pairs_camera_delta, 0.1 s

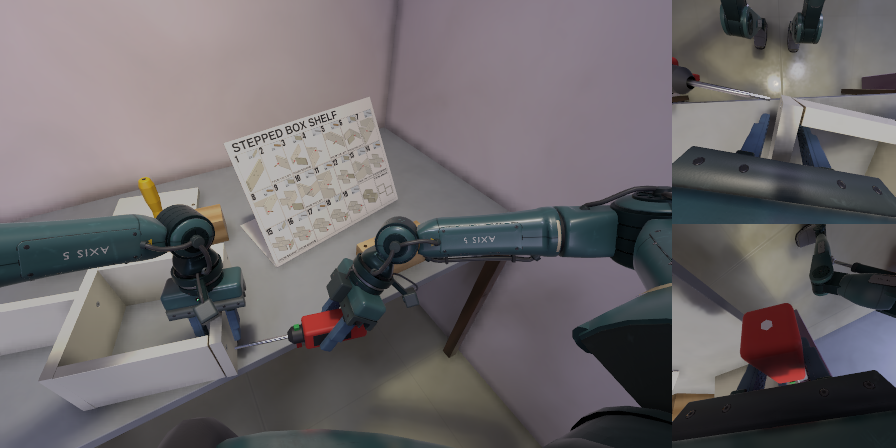R -18 185 541, -53 78 33, 24 52 -82, 42. L -195 187 532, 5 85 52, -97 16 -17, 40. Base. Head -22 42. Camera 578, 0 -74 -67

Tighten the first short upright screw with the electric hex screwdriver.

R: position x=+0 y=-1 z=-1 rotation rx=+0.0 ry=+0.0 rz=+0.0 grip=-10 | L: position x=-1 y=+10 z=+9 rotation rx=+0.2 ry=-0.1 rz=+0.0
